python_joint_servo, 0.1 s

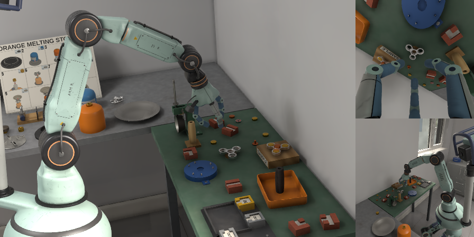R joints 47 8 106 11 40 -101, 349 -365 148, 20 -23 -95, 66 75 -4, 49, tips 0 -33 147, 28 16 146, -28 16 146. Torso joints 148. Base. Camera -1299 -1098 1050, 79 42 -44, 43 -90 -9
arm.servo_j([0.815, 0.148, 1.848, 0.194, 0.706, -1.764])
arm.gripper.move(0.049)
arm.move_thumb(0.000, -0.033, 0.147)
arm.move_index(0.028, 0.016, 0.146)
arm.move_middle(-0.028, 0.016, 0.146)
torso.move(0.148)
base.move(0.000, 0.000, 0.000)

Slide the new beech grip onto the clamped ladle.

arm.servo_j([0.707, 0.168, 1.788, 0.142, 0.835, -1.611])
arm.move_thumb(0.000, -0.034, 0.146)
arm.move_index(0.028, 0.016, 0.147)
arm.move_middle(-0.029, 0.016, 0.146)
